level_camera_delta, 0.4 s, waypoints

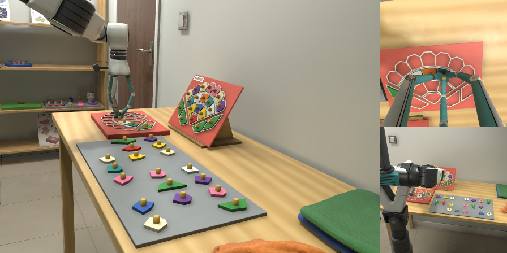R -256 301 1236, 1 100 1, 15 -1 99, 8, tips 0 -9 199, 9 6 199, -10 6 199. Base. Camera 1125, 2 26 96, 100 -6 0

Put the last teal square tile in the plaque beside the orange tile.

R500506500500500500492t500509497i486493494m514493495 B500500500
